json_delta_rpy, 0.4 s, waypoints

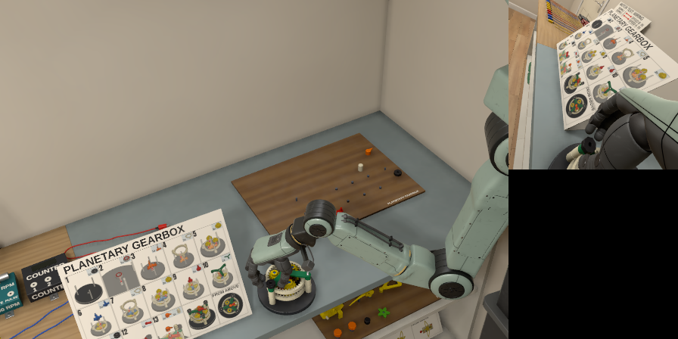R 308 453 102, 1 1 -100, 52 86 1, 33, tips 19 30 149, 31 82 150, 8 82 150, -13 48 79. Base. Camera -620 694 1271, 75 -18 -64, -30 -95 -8

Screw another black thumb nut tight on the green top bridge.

{"arm": {"position": {"x": 0.0, "y": 0.0, "z": 0.2}, "rotation": {"roll": 0.0, "pitch": 0.0, "yaw": -0.1}, "grip": 0.14, "thumb": {"thumb_x": 0.1, "thumb_y": 9.8, "thumb_z": 0.0}, "index": {"index_x": 0.0, "index_y": -9.1, "index_z": 0.0}, "middle": {"middle_x": 0.0, "middle_y": -8.4, "middle_z": 0.8}, "ring": {"ring_x": -0.2, "ring_y": 0.4, "ring_z": -0.2}}, "base": {"forward": -0.1, "left": 0.0, "turn_left": 0.0}}
